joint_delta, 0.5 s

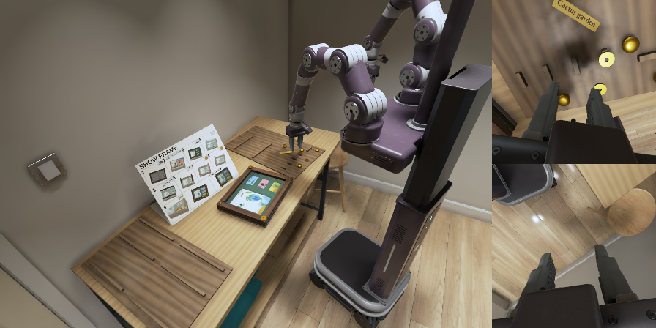R joints 18 -1 26 124 0 31 -98, 314 -269 317, 1 0 -100, 98 -18 1, 50. L joints -14 40 45 76 -2 19 -2, 434 96 98, 0 1 -100, -31 -95 -1, 36. Torso joints 843. Base. Camera -336 969 870, 65 -46 -60, -63 -77 -9

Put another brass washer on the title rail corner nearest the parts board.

R501500500500501500498500 L438612443389518551513500 B500500500
